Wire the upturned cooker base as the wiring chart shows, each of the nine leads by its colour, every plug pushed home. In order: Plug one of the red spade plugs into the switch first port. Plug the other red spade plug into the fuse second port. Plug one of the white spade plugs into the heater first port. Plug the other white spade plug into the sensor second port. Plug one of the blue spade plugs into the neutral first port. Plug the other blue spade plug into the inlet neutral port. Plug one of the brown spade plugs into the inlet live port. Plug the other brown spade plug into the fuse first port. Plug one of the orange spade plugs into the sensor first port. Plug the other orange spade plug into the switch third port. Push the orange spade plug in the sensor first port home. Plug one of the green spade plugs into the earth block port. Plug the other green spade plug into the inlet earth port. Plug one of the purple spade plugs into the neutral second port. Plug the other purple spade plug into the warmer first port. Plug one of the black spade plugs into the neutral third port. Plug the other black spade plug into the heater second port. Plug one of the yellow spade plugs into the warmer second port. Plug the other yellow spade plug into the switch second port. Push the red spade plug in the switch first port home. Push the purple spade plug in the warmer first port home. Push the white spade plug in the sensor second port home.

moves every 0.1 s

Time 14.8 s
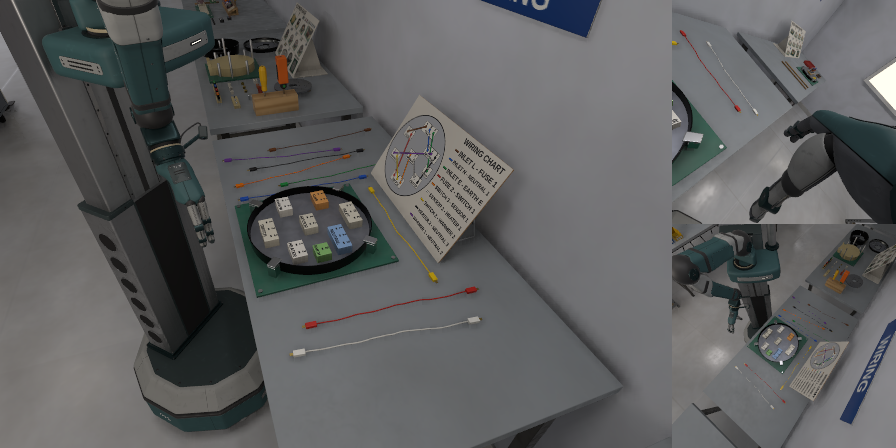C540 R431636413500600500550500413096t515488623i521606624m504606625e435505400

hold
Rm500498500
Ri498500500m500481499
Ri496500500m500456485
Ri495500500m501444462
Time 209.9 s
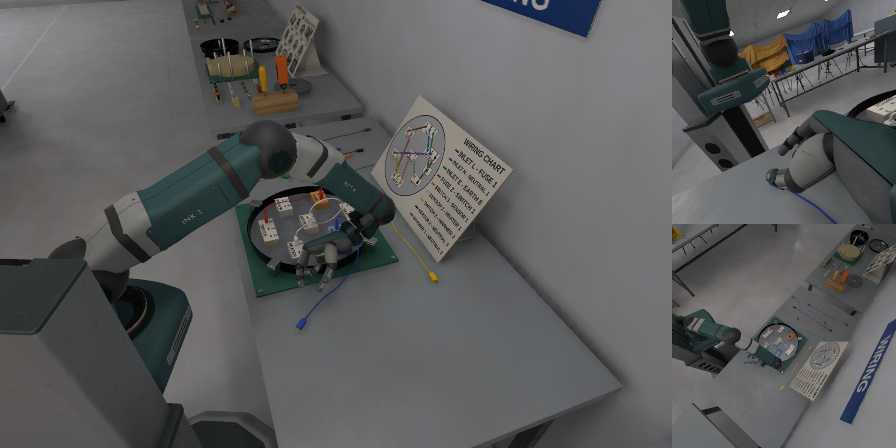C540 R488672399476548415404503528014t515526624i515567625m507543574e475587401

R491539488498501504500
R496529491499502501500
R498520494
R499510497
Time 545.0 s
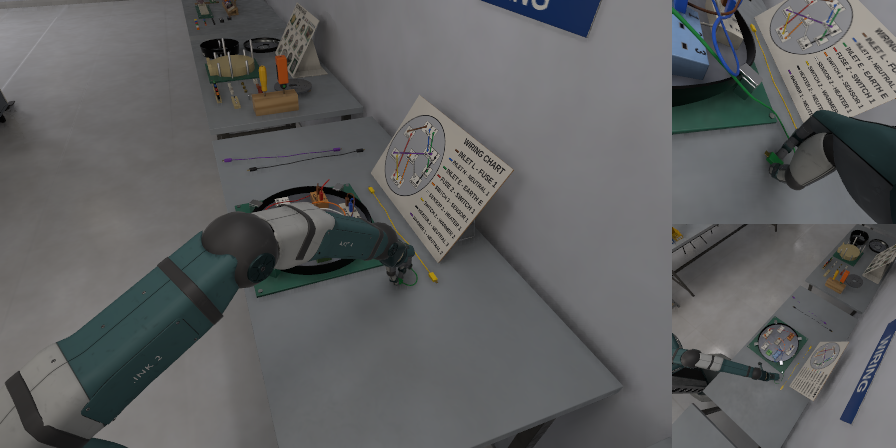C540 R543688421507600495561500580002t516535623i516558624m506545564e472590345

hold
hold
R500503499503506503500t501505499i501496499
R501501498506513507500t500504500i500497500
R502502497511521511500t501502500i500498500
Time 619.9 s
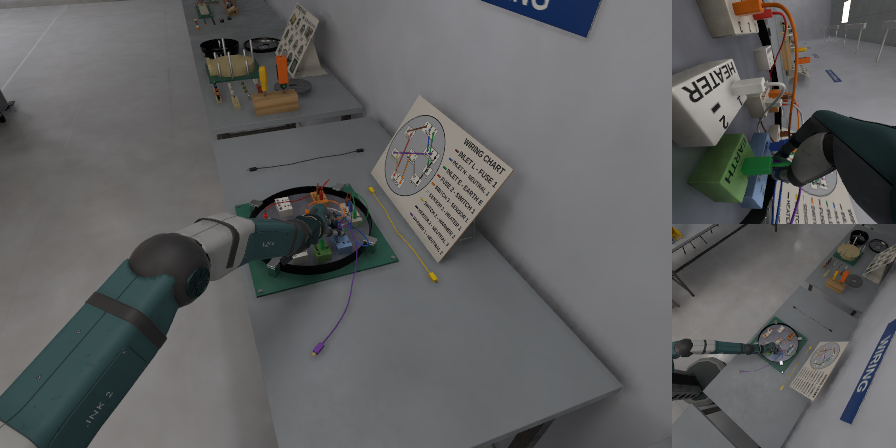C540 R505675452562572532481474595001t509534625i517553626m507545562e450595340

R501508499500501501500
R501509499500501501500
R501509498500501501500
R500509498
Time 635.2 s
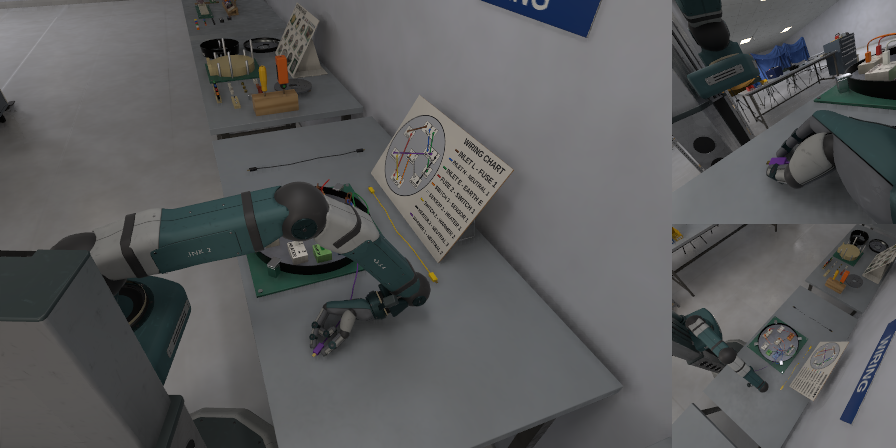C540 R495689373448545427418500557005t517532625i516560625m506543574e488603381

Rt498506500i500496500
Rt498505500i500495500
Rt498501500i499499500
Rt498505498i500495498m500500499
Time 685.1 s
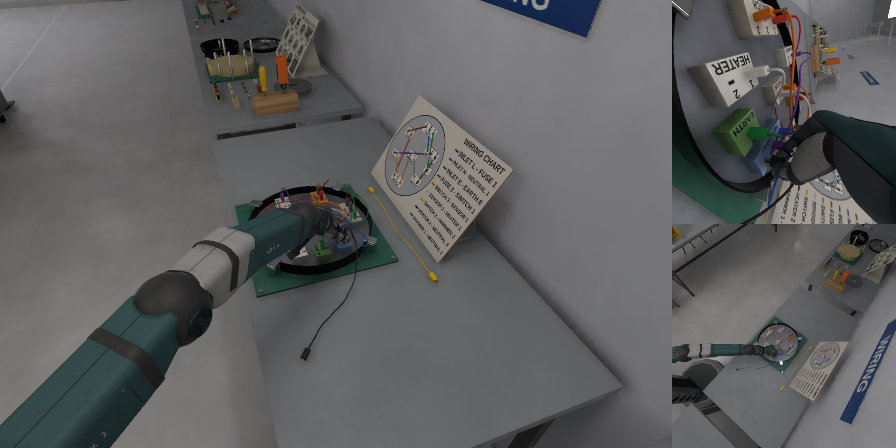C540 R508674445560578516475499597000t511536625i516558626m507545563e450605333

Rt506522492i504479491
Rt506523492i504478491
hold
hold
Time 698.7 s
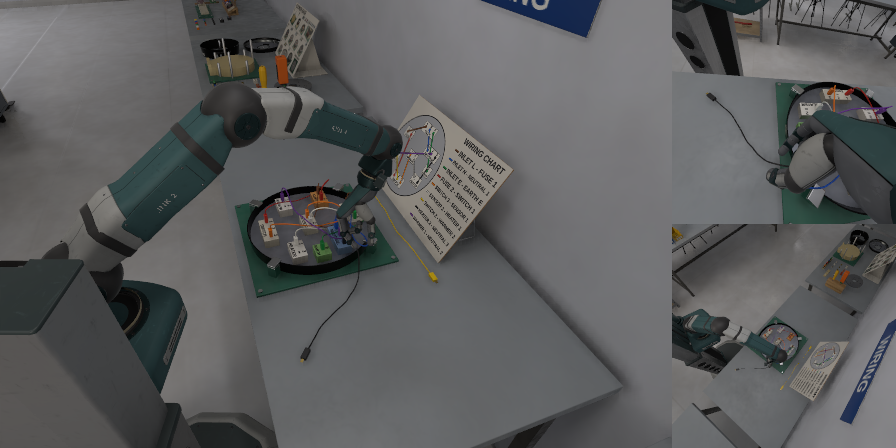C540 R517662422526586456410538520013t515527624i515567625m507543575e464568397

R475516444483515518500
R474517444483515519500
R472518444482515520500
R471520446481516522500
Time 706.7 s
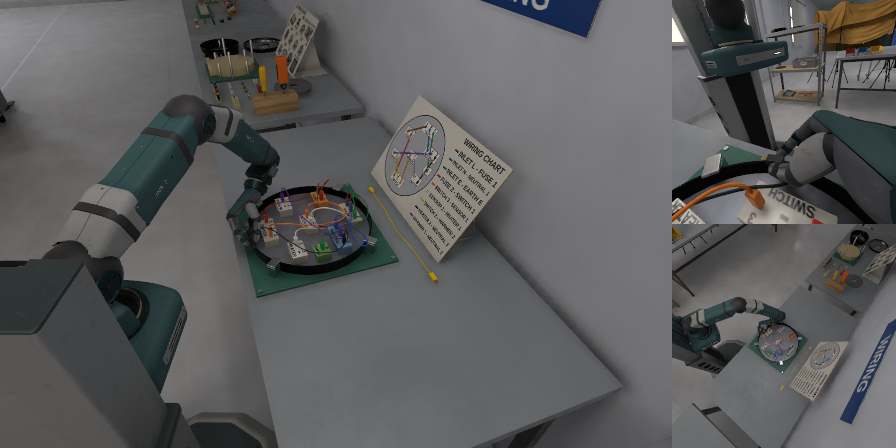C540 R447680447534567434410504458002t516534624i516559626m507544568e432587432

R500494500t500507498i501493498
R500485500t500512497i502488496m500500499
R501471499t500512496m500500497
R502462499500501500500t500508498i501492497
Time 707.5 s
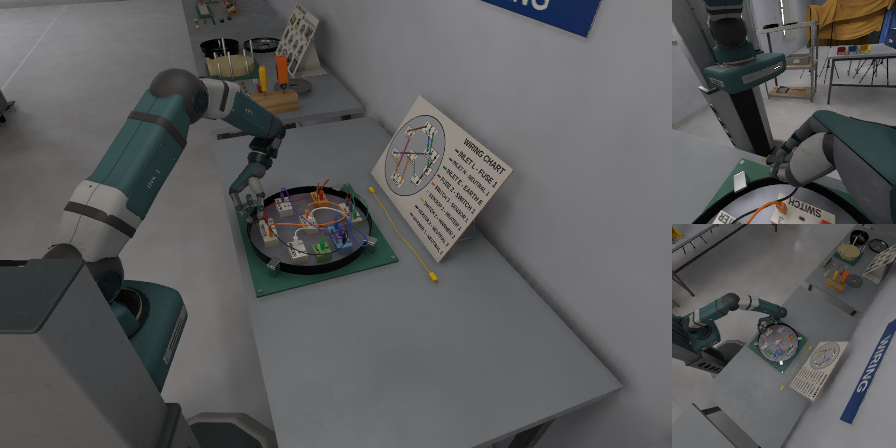C540 R453659447534570437407514466002t515535624i516559626m507545564e433573425

R519492503519515480500
R516494507523517477500t501507498i501493498
R516494510526519477500t501509498i502492498
R518495513527519478500t501510497i502490497m500500499
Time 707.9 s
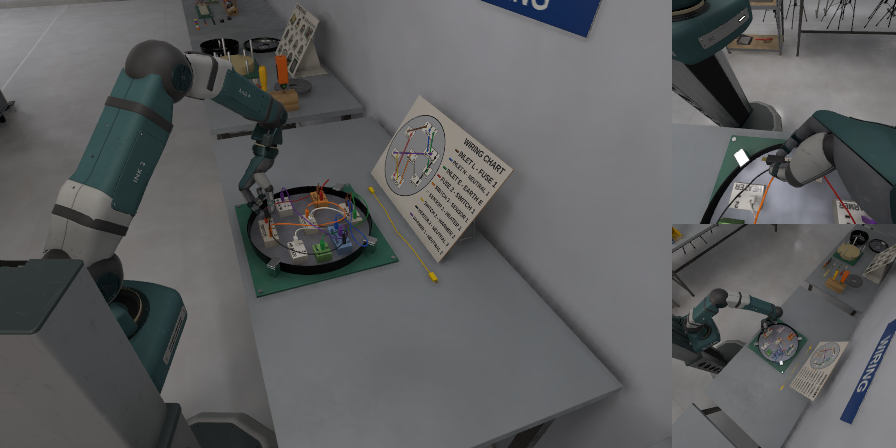C540 R461657450543576451413549500001t515535624i516559626m507545564e433558413

R520496516528520480500t501511497i502488496
R521496518528521481500t501512496i501487495
R522496518529521483500t502514495i502486494
R523497519530521484500i502486495
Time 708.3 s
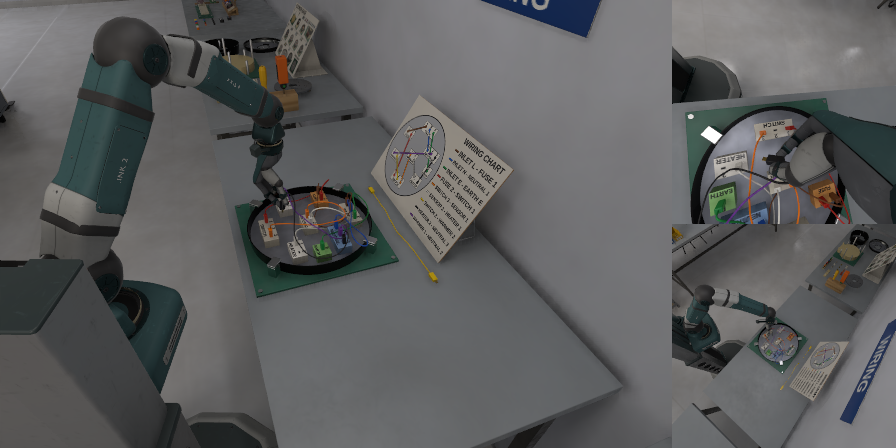C540 R470656458551580468435560546001t515536624i516558625m507545563e430547402

R523498520531521486500
R522498519531520487500
R521498518532520489500
R521498517534519490500
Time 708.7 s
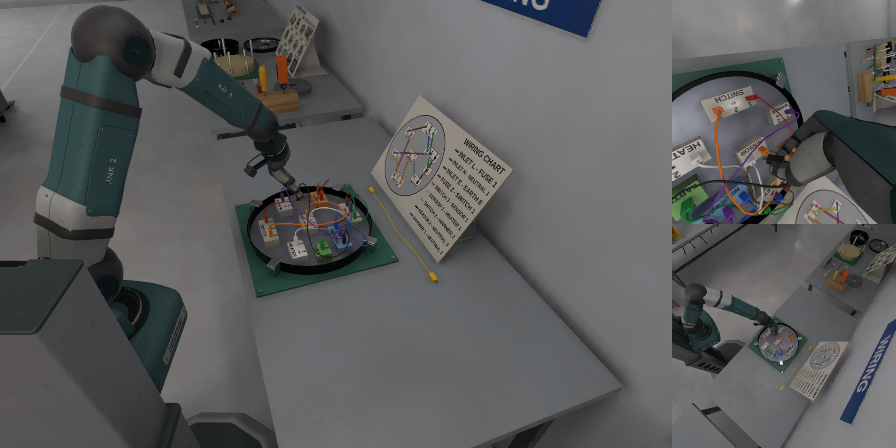C540 R479655467558580488464539585001t516536624i516558625m507545563e428542394

R520498514535518491500
R518499510534516492500
R514500507528512494500
R509501504521508496500
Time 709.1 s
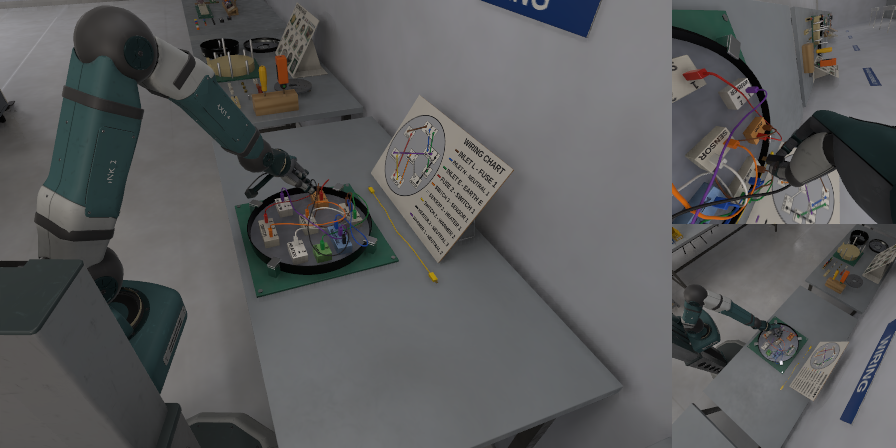C540 R487654472565575509485501599001t516536624i516558625m507545563e430542393

R505500502512504498500
hold
Rt500509497i502490496
Rt500505499i501493498
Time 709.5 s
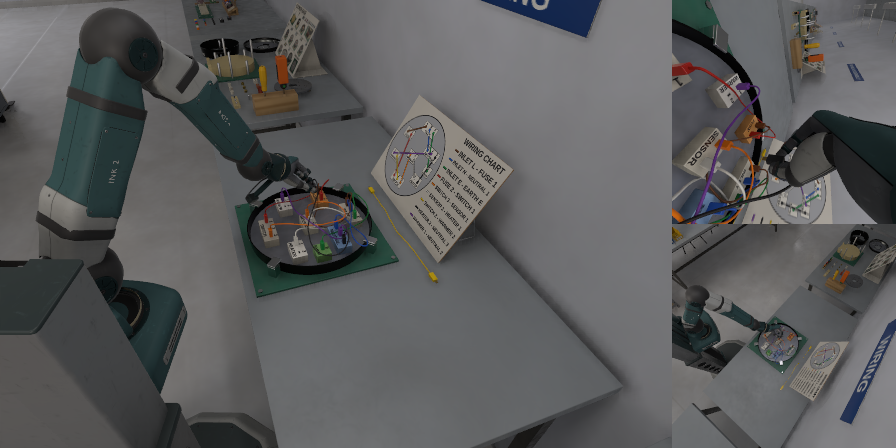C540 R487654472566574513488494599001t516535624i516558625m507545563e431543394

hold
Ri501494498m499500501
B498500501
B490500504
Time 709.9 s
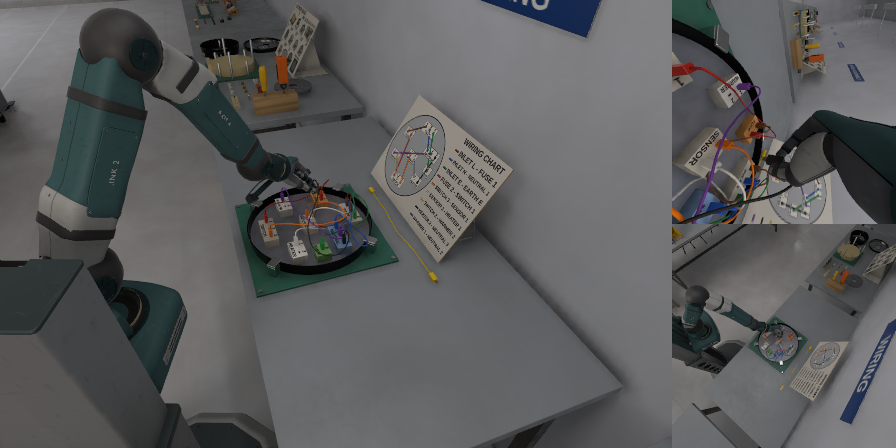C540 R487654472566574513488494599002t515535624i516558625m506545564e431543394

R500500499 B478500508
B465500511
B455499515
B446499518
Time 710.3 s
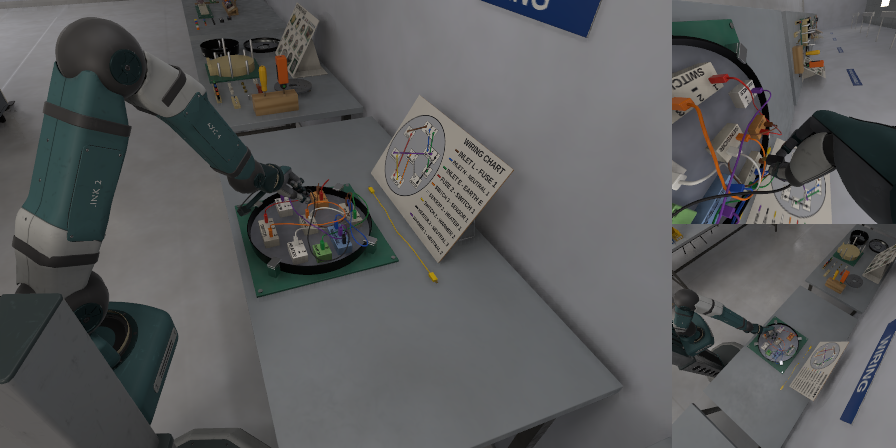C540 R483654459566574515484494599002t515535624i516558625m506545564e429543382

B439499520
B434499520
R499499499 B431498522
B431498522
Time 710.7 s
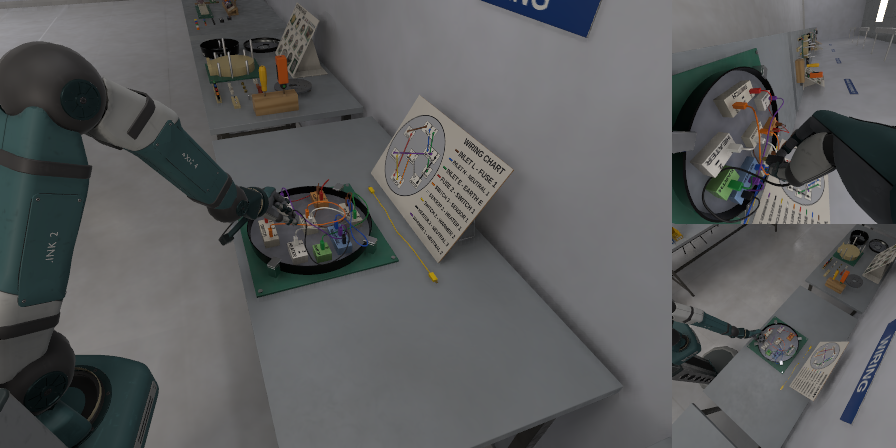C540 R476654437565574519478494597002t515535624i516558625m506545564e427543357

B432499521
B436499518
R501501501 B442499518
B450499516
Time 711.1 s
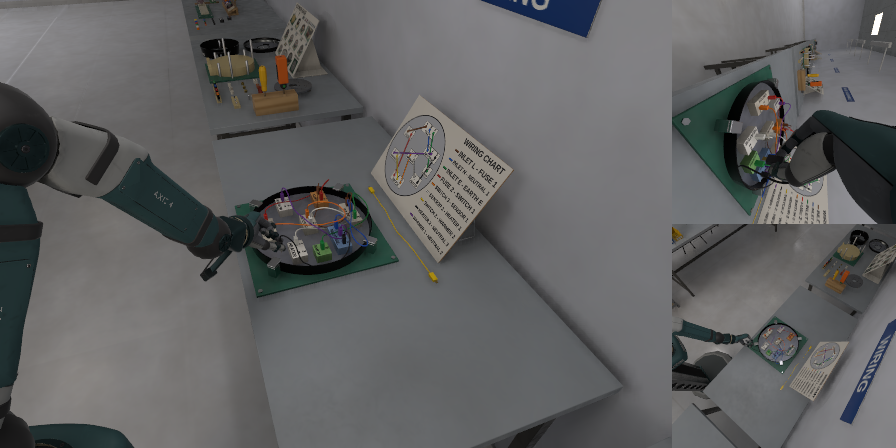C540 R471654414564574523473494596002t515535624i516558625m506545564e427543332

B460499512
B471499509
B483500505
hold
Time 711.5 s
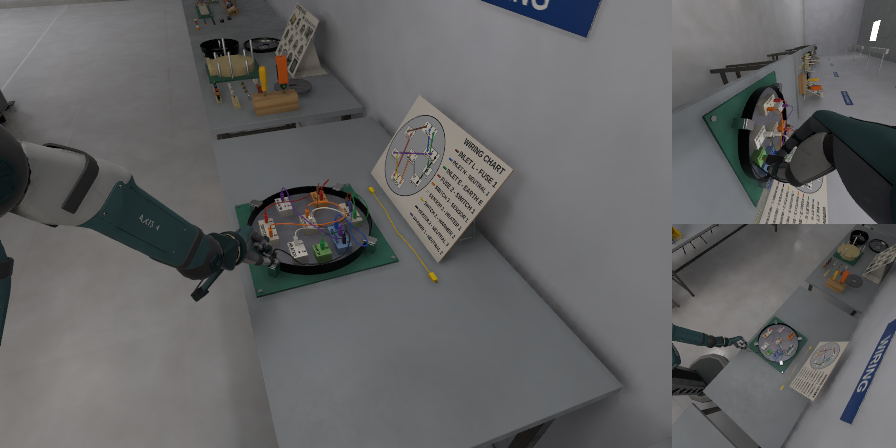C540 R469654405563574524471494595002t515535624i516558625m506545564e427543319

hold
hold
hold
hold
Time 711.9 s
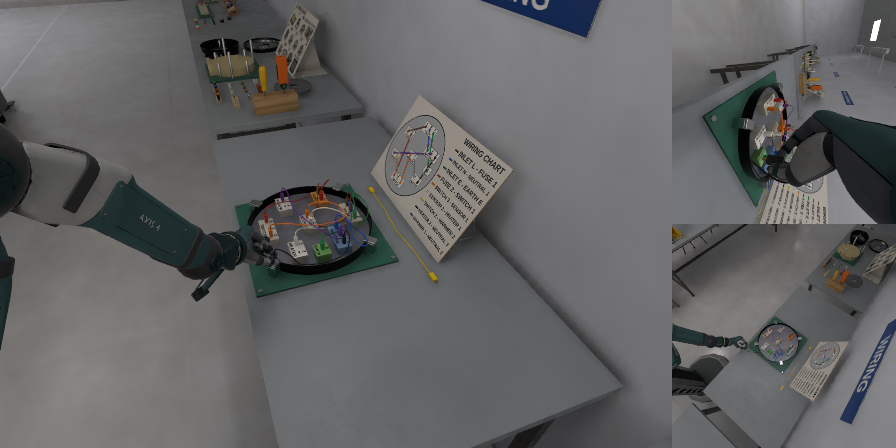C540 R470654406563574524471494595002t515535624i516558625m506545564e427543319

hold
R505502513
R510504527t501509497i501493498
R517506543i501492498m500500499
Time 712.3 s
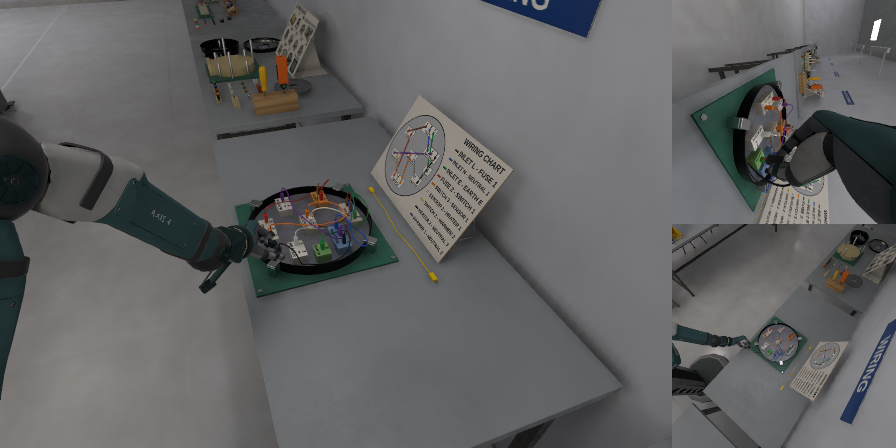C540 R472655413563574524471494595002t516535624i516559625m506545564e429545322

R520509552t501511496i501490497
R517516545t501512496i502487496
R511524532t501514495i502485494
R504530517t501516495i503484494
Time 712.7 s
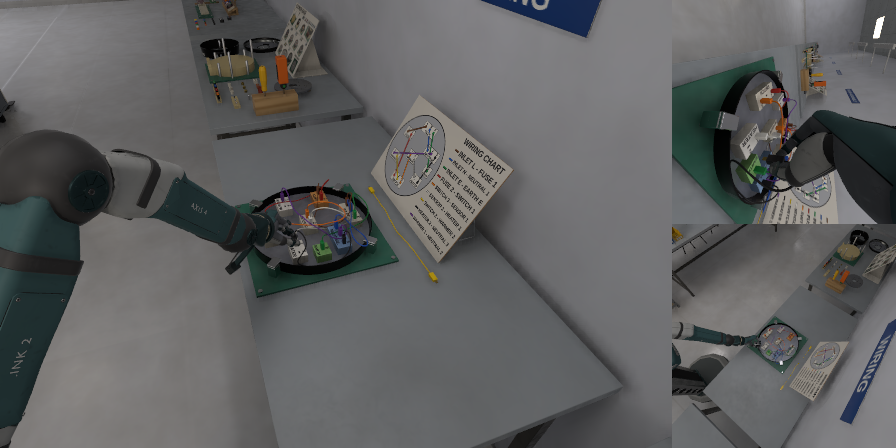C540 R479663429563574524470494595001t516536624i516558625m506545563e434556334

R501531508t501518494i503482493
R500524508t502519493
R500514512501499500500t501513495i502487495
R500505514t501508497i501492497
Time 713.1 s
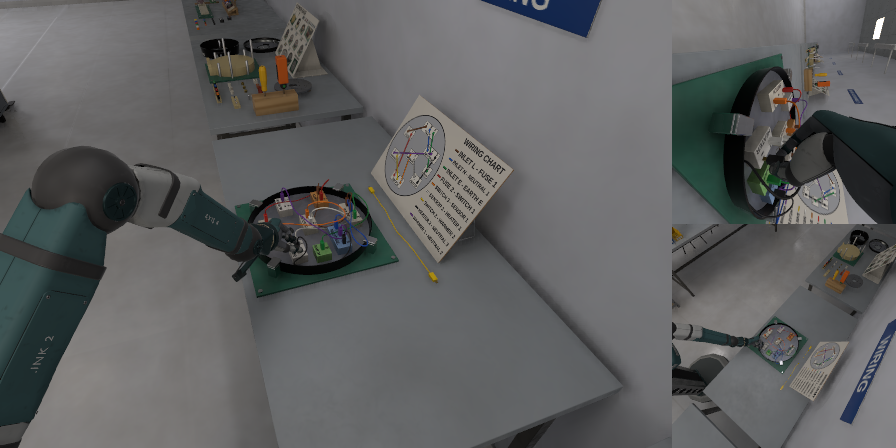C540 R479671433563574525470494595001t515536624i516558625m506545563e436564340

R500501512
R500500507
hold
hold
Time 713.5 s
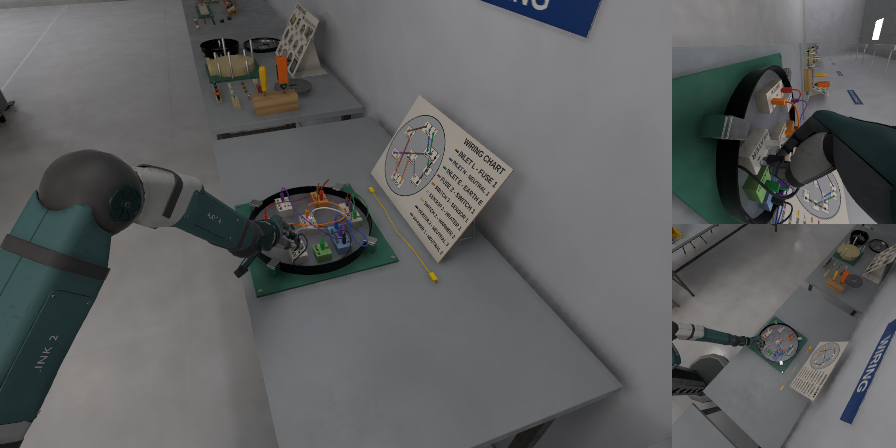C540 R479671436563574525470494595001t515535624i516559625m506545563e436566342

hold
hold
R500502500
R500504499501500500500
R501506499
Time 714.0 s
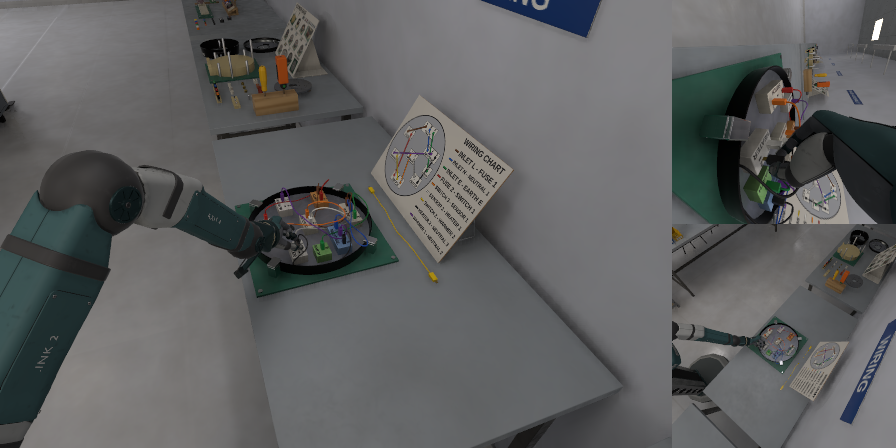C540 R479672436563574526470493595001t515535624i516559625m506545563e436566342

R501507499
R500505500
hold
Rt502510497i502489497
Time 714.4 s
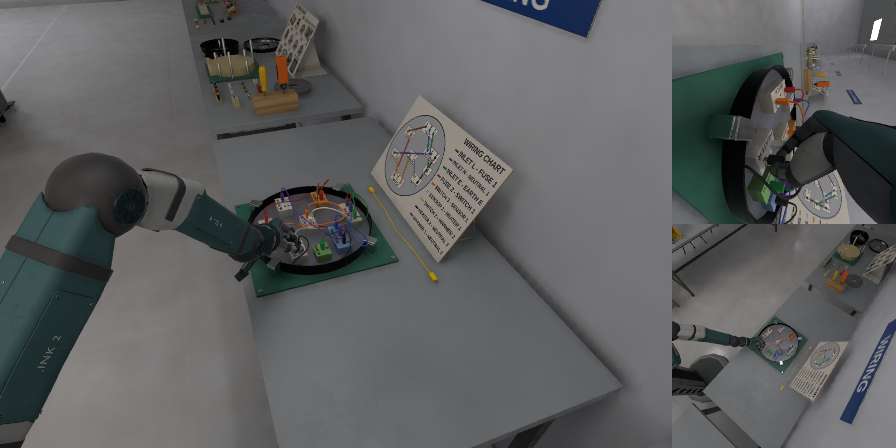C540 R479673436563573526470493595001t515536624i516559625m506545563e436567343

Rt502512497i502487496
Rt502514496i502485495
Rt503516495i503483494
Rt503517494i503482493
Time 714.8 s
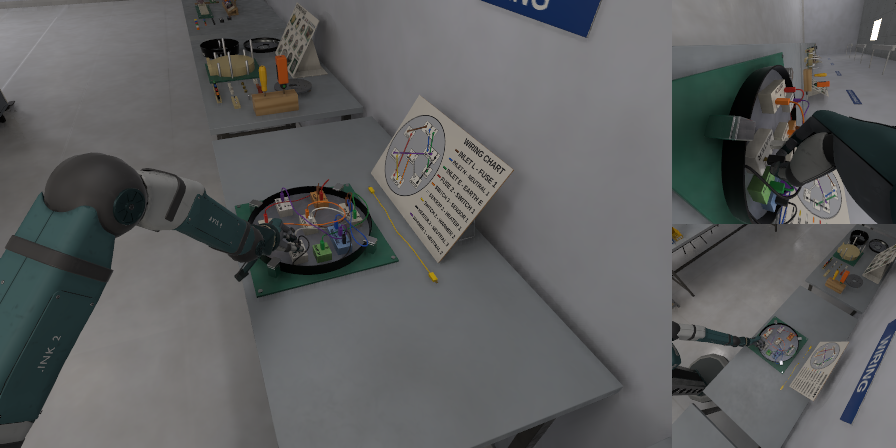C540 R479673436563573526470493595000t514536624i516559626m506545563e436567343

Rt503518493i503481492
Rt504519492i504480491
R500502499501501502500t504520492i504479491
R501502499503503503500
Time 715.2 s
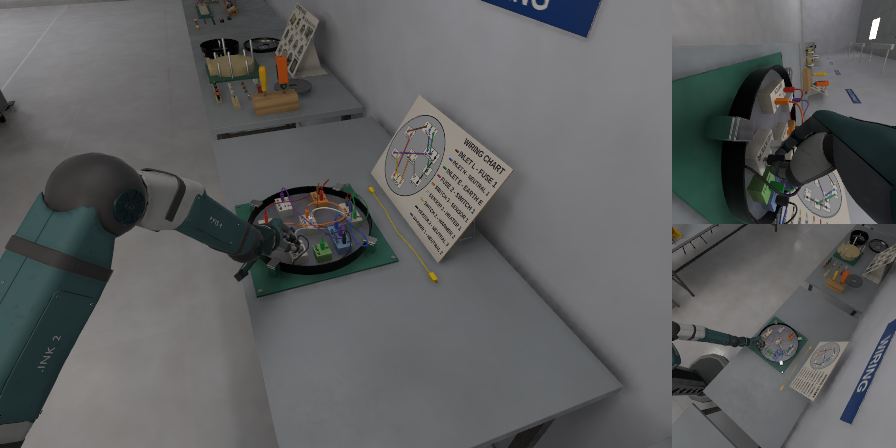C540 R479673436562574526471491595000t515537624i518558626m506545563e436567343

R501504498505504504500
R501506498505504504500
R500507498505503503500
R500508498505503503500
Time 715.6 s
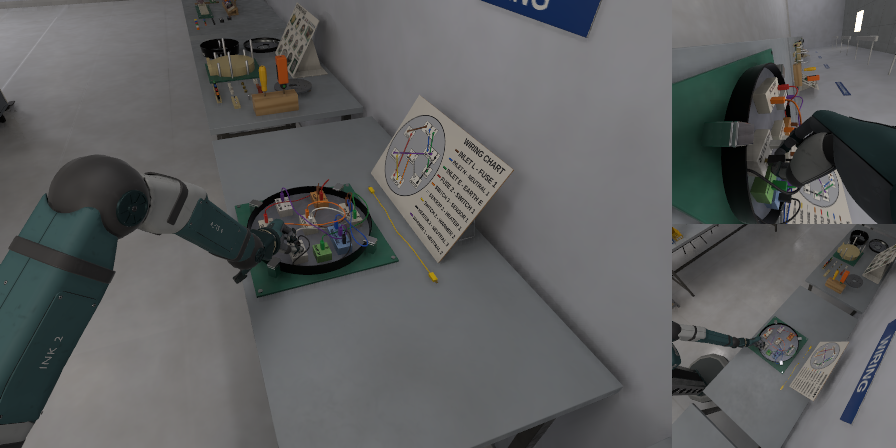C540 R479674436560574529476482595000t513538623i519559626m506545563e437568343

R501510498504503503500
R501510498503502503500t508519493
hold
R500509498
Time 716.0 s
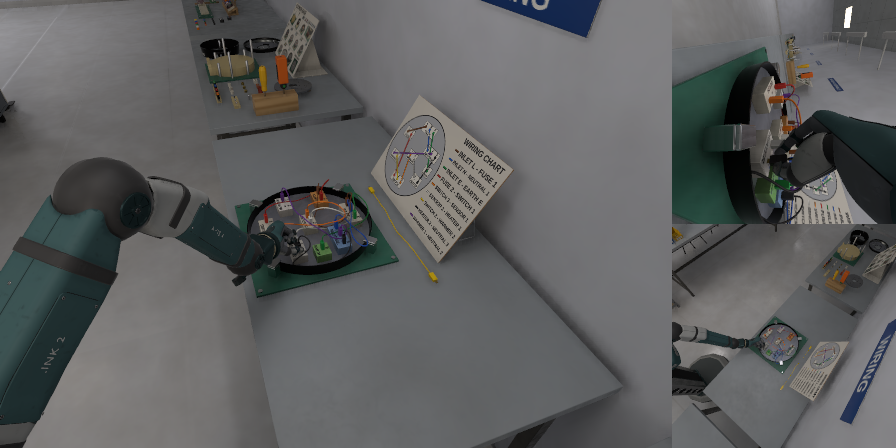C540 R480675435559574531479477595000t511539623i519559626m506545563e437569344

hold
Rt511517493
hold
hold
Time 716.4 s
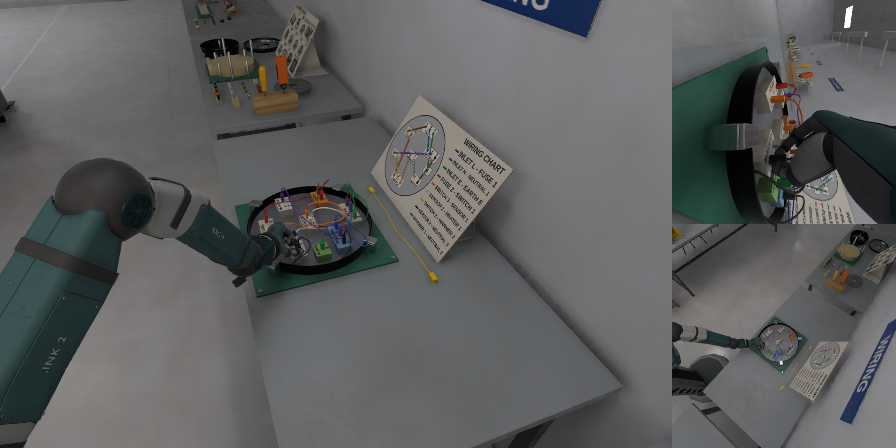C540 R480676435559574531479477595000t513539623i519559626m506545563e437570344

R501507499
R500509499
R500510499499500501500t511518493i501478490
hold
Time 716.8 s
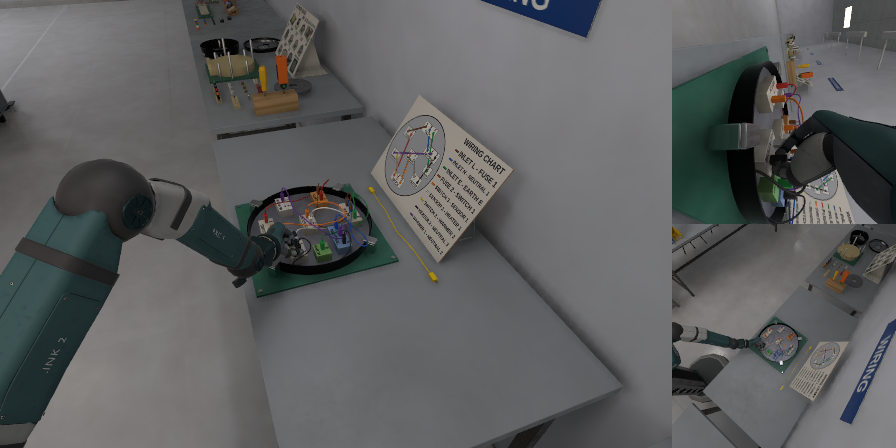C540 R479676435559575531479477595000t513538623i516559626m506545563e438570344

hold
Rt512519493i504479492
hold
hold
Rt511518493i502477490
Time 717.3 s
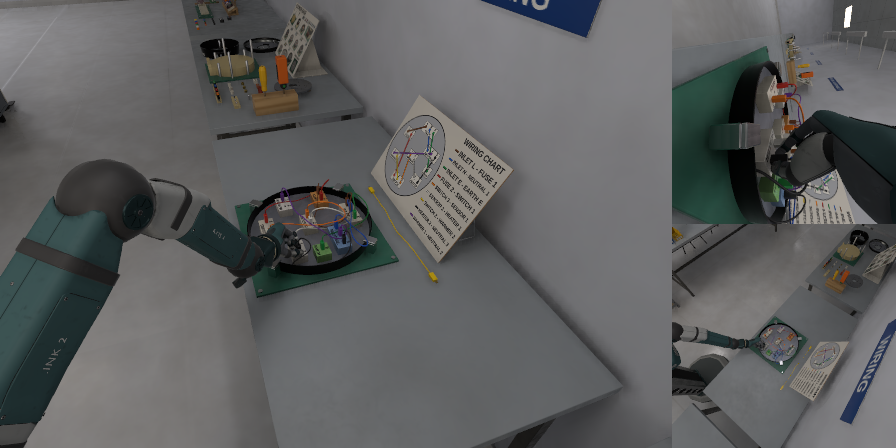C540 R480676435559574531479477595000t514539623i519560626m506545563e438570344

R500508500
R500507500t509513495i502481493
R501504500t503505498i502494498
R501501500t500499500i501501500
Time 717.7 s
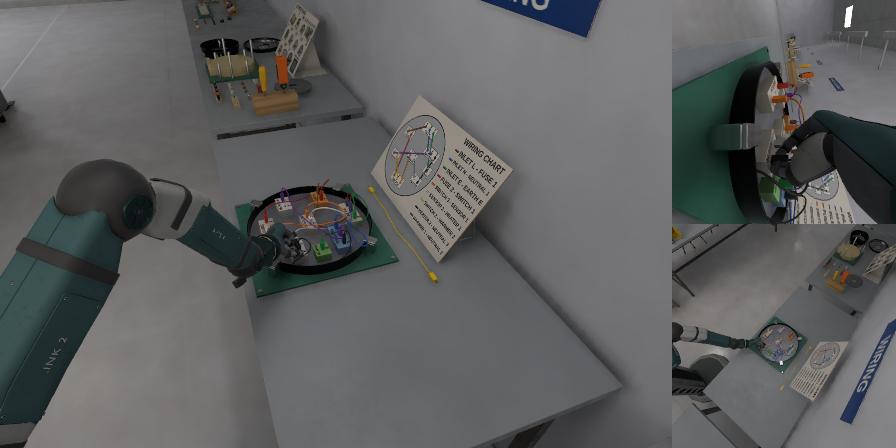C540 R480676435559575531479477595000t514538623i518560626m506545563e438570344

R501500500t500498500i501504500
R500498500t500496500i501505500
R497494499
R493489498
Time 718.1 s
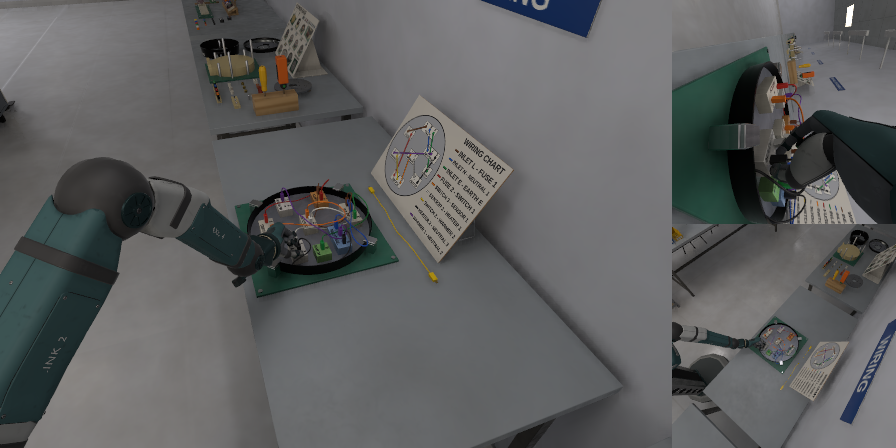C540 R479675435558575530479478595005t514534623i518563625m506545563e437569343

R488478496500499500500i500503500
R485468495500498501500t501498500i499500500m500499504
R491462503498498500500t501497501i498499500m500498507
R502465515496498499500t501497501i498499500m500499508
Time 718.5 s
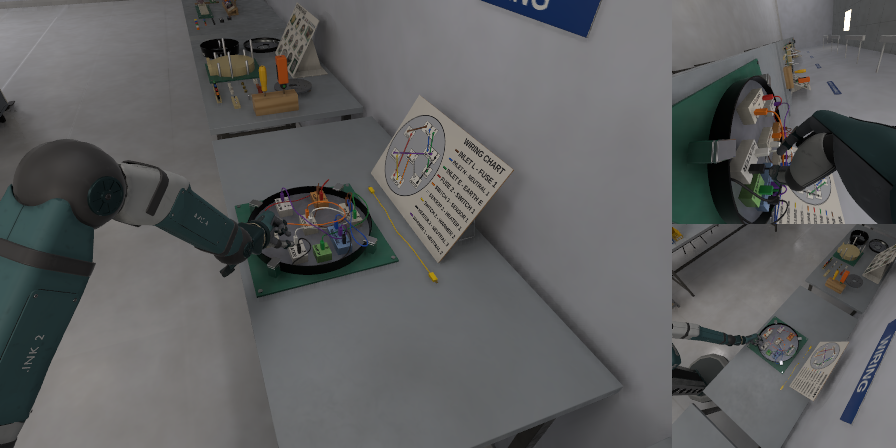C540 R474664434558576531477478595007t514532623i517565626m506543566e433560338

R519477531492498497500i498499500m500500506
R532490542490497496500m500501504
R538499546489497495500t500499500m500500502
R539503543490497495500m500500502
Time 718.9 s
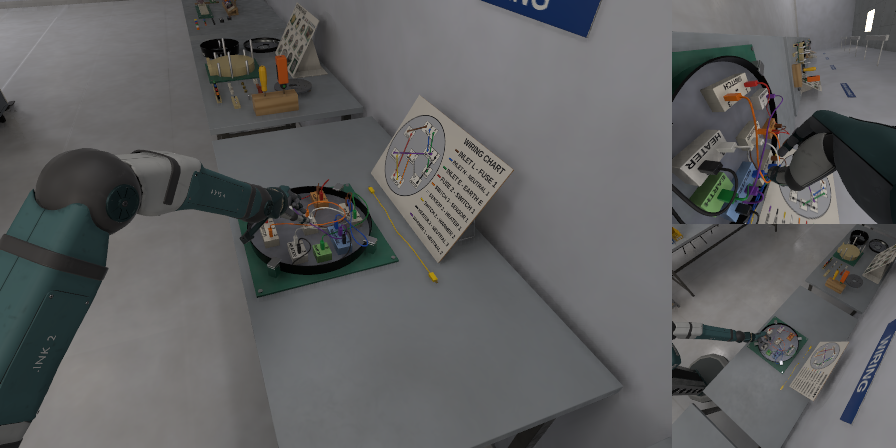C540 R485658449560576524473492596009t515530624i515565626m506543573e437567343

R534509531493498496500
R527516519496500498500
R519518509
R512516504500501499500
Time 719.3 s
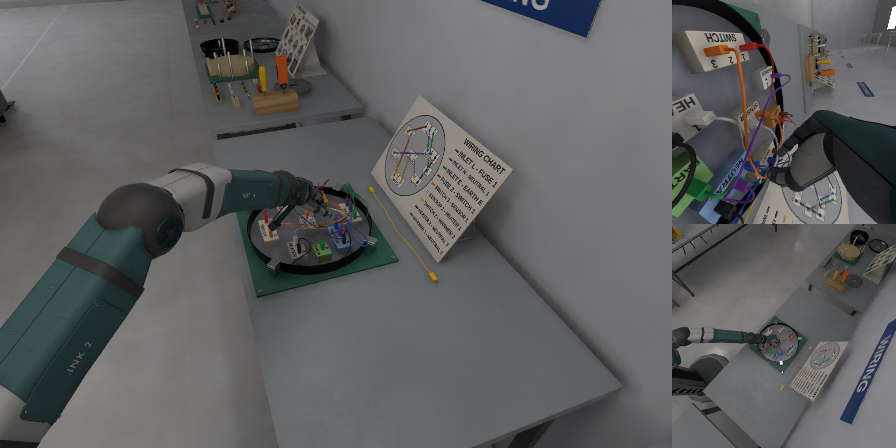C540 R497663458563576518472500596010t515529624i515565626m506543574e442583349

R506509501
hold
R500500500
hold
hold
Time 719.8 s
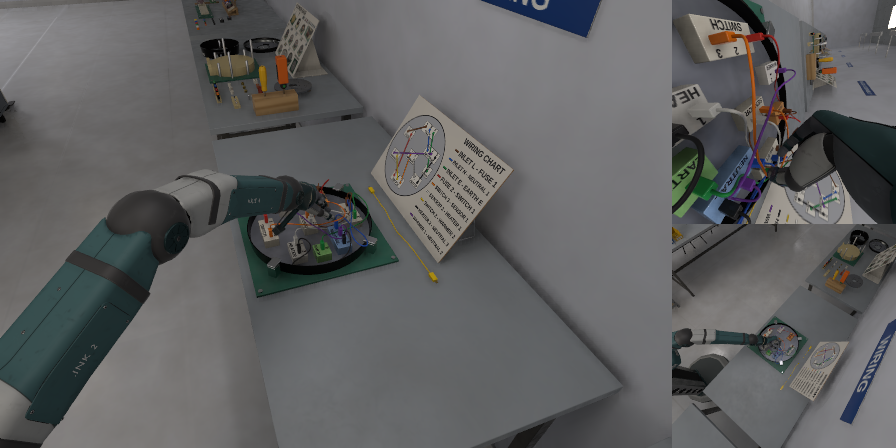C540 R499665458563575518472500596010t515529624i515565626m506543574e443585350

R502503501t501501500i500499500
R504505502500500499500
R507509504
R508512505500500499500
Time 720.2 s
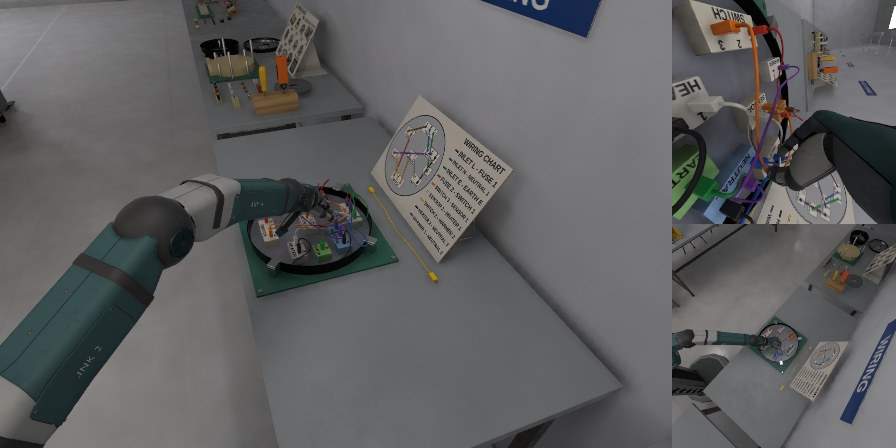C540 R501668459564575518472500596008t515530624i516564626m506543574e444588350

R508511504
R506508503
hold
hold
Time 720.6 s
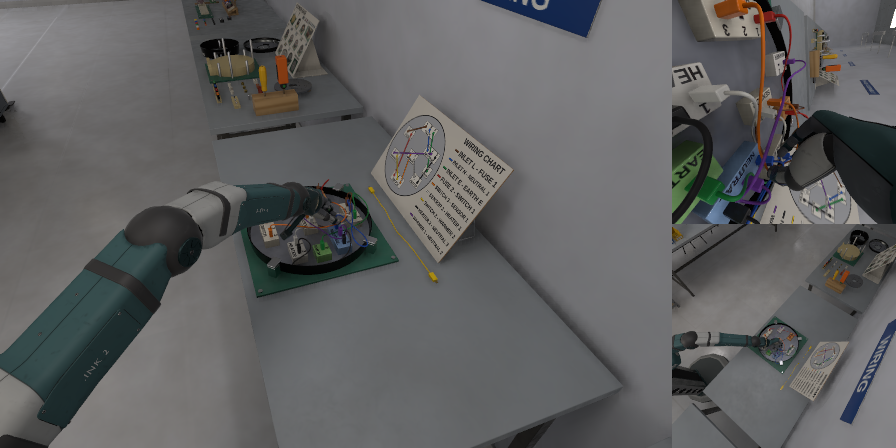C540 R503670460564574518472501596008t515530624i516564626m506543574e445593351

Ri499499499
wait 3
Rt500504500i500497500
hold
hold
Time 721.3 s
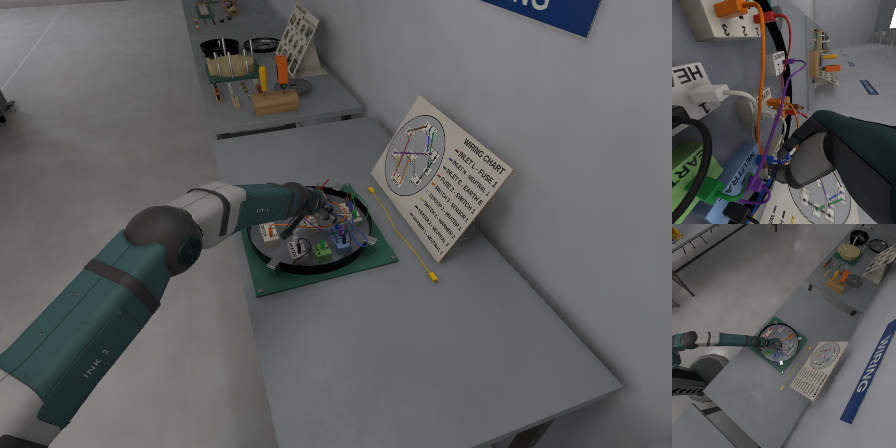C540 R503670460564574518472501596003t516533624i516560625m506543574e445592351

Rt499504500i500497500
hold
Rt499504500i500497500
Rt500504500i500497500
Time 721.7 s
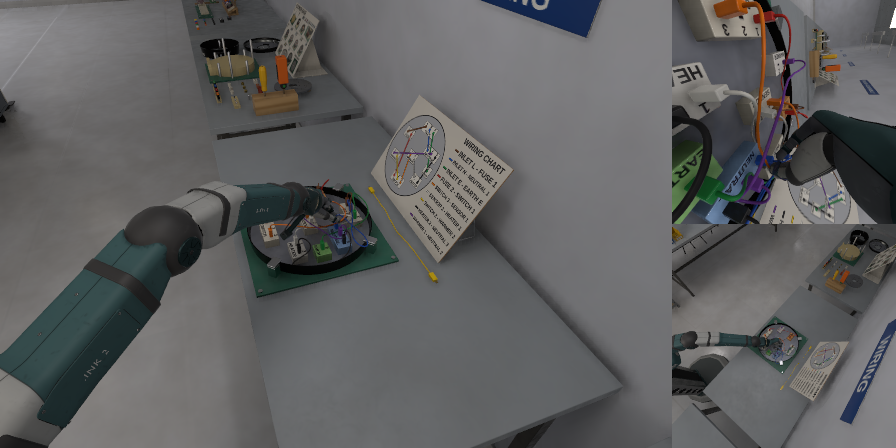C540 R503670460564574518472501596000t515537624i516557625m506543574e445592351

Rt500504500i500497500
Rt500504500i500497500
Rt500504500i500496500
Rt500505500
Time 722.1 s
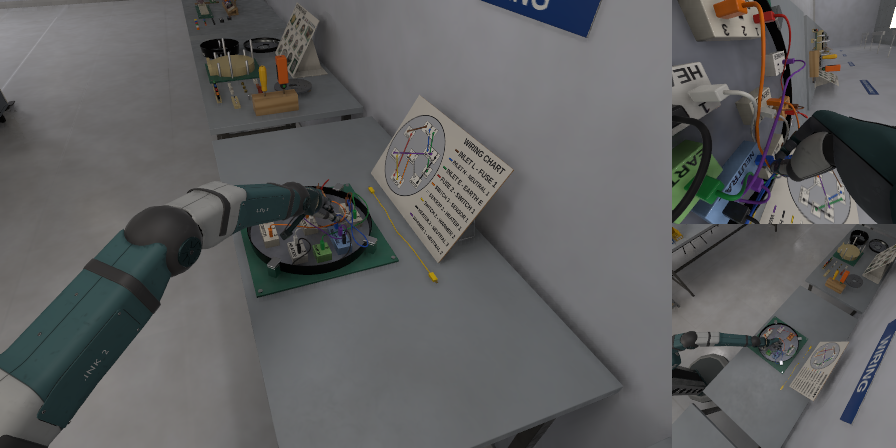C540 R503670460564574518472500596000t515540625i516555626m506543574e445592351

Rt501506500i501495500
Rt501507499i501495499
Ri501493499
Rt501505498i501495498
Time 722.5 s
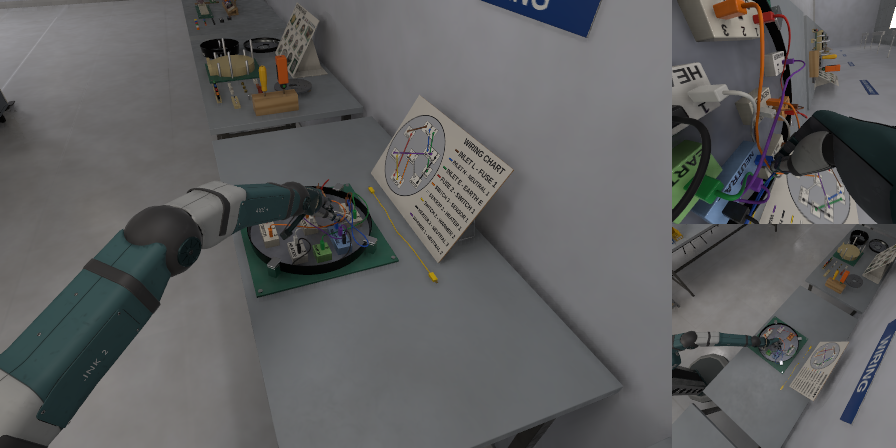C540 R503670460564574518472500596000t515541626i516554626m506543574e445592351

Rt501510497i501490497m500500499
Rt501516495i502486495m500500497
R500501500500500500500t502519493i503485494
Rt502518494m500500497
